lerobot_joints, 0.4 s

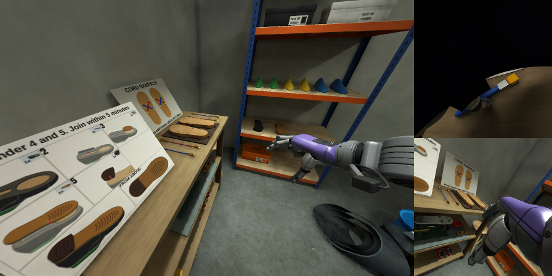R joints 53 103 -29 133 48 -19 57, 489 -271 139, 38 22 -90, 87 26 43, 90, tips 15 -6 124, 24 100 126, 6 99 125, -10 40 66. L joints 90 58 -39 54 99 -107 -104, 492 438 15, 0 0 -100, 15 99 0, 14, tips 16 -31 124, 24 -59 125, 7 -59 125, -10 -44 55. Torso joints 312. Base. Camera 205 -11 416, 85 -10 -52, -12 -99 0
{"right_j1.pos": 53.3, "right_j2.pos": 103.3, "right_j3.pos": -28.7, "right_j4.pos": 133.0, "right_j5.pos": 47.9, "right_j6.pos": -19.0, "right_j7.pos": 56.8, "right_grip.pos": 94, "right_thumb_x.pos": 14.8, "right_thumb_y.pos": -6.0, "right_thumb_z.pos": 124.2, "right_index_x.pos": 23.6, "right_index_y.pos": 99.5, "right_index_z.pos": 125.6, "right_middle_x.pos": 6.4, "right_middle_y.pos": 99.1, "right_middle_z.pos": 125.0, "right_ring_x.pos": -10.2, "right_ring_y.pos": 40.5, "right_ring_z.pos": 66.0, "left_j1.pos": 89.7, "left_j2.pos": 57.9, "left_j3.pos": -39.3, "left_j4.pos": 53.9, "left_j5.pos": 99.3, "left_j6.pos": -107.4, "left_j7.pos": -104.1, "left_grip.pos": 14, "left_thumb_x.pos": 15.7, "left_thumb_y.pos": -30.5, "left_thumb_z.pos": 124.4, "left_index_x.pos": 24.2, "left_index_y.pos": -59.2, "left_index_z.pos": 125.3, "left_middle_x.pos": 6.8, "left_middle_y.pos": -59.5, "left_middle_z.pos": 125.2, "left_ring_x.pos": -10.2, "left_ring_y.pos": -43.6, "left_ring_z.pos": 55.2, "t1.pos": 312.4, "forward.pos": 0.0, "left.pos": 0.0, "turn_left.pos": 0.0}

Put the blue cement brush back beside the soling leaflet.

{"right_j1.pos": 53.3, "right_j2.pos": 103.3, "right_j3.pos": -28.6, "right_j4.pos": 133.0, "right_j5.pos": 47.9, "right_j6.pos": -19.0, "right_j7.pos": 56.8, "right_grip.pos": 94, "right_thumb_x.pos": 15.0, "right_thumb_y.pos": -5.9, "right_thumb_z.pos": 124.2, "right_index_x.pos": 23.6, "right_index_y.pos": 100.0, "right_index_z.pos": 124.8, "right_middle_x.pos": 6.4, "right_middle_y.pos": 98.9, "right_middle_z.pos": 124.9, "right_ring_x.pos": -10.1, "right_ring_y.pos": 40.6, "right_ring_z.pos": 65.4, "left_j1.pos": 89.7, "left_j2.pos": 57.8, "left_j3.pos": -39.3, "left_j4.pos": 53.8, "left_j5.pos": 99.4, "left_j6.pos": -107.5, "left_j7.pos": -104.2, "left_grip.pos": 36, "left_thumb_x.pos": 15.1, "left_thumb_y.pos": -18.7, "left_thumb_z.pos": 124.4, "left_index_x.pos": 24.2, "left_index_y.pos": -69.5, "left_index_z.pos": 125.3, "left_middle_x.pos": 6.8, "left_middle_y.pos": -69.9, "left_middle_z.pos": 125.2, "left_ring_x.pos": -10.1, "left_ring_y.pos": -40.8, "left_ring_z.pos": 62.1, "t1.pos": 312.4, "forward.pos": -0.1, "left.pos": -0.1, "turn_left.pos": 0.0}
